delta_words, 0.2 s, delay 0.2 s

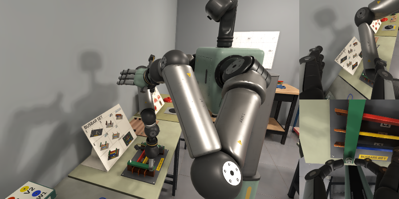R 20 644 795, 2 100 7, 12 -7 99, 23, tips 0 -21 129, 23 102 129, 0 19 131, -23 102 129. L -53 167 733, -39 37 84, 88 42 22, 126, tips 0 76 145, 23 -74 147, 0 -74 147, -23 -74 147. Base. Camera 1548, 0 31 95, 100 -1 0

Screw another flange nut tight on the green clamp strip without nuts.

R left 1 up 1 tipaway 6 ccw 50 tipleft 2 close 8t500505500i500500500m500495500r500500501 L near 1 B500500500
